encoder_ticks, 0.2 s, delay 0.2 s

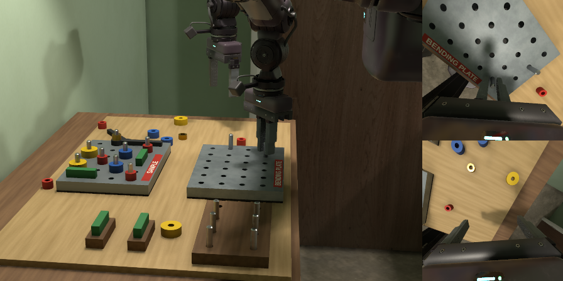R joints 121 61 -134 108 -70 8 -77, 444 -335 119, 0 0 -100, 50 -87 0, 110. L joints 96 -1 -111 105 -68 -1 54, 324 -62 58, 1 0 -100, 63 -78 0, 17. Torso joints 779. Base. Camera 297 1242 523, 11 -94 -33, -99 -11 0
3422,2744,523,3278,1252,2143,1171,110,3135,2032,779,3242,1276,2042,2664,17,779,0,0,2048

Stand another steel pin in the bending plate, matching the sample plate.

3422,2744,523,3278,1252,2143,1171,110,3140,2034,785,3246,1272,2045,2666,20,779,0,0,2048
